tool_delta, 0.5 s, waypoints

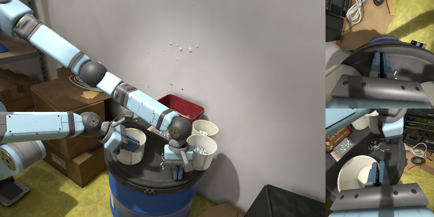R -50 484 547, 80 57 19, 23 -1 -97, 5. L 111 565 509, 7 98 -21, -100 7 -2, 5. Camera 1081, 5 51 86, 99 -10 0

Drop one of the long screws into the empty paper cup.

R499500501500500500502 L502503480499503497495
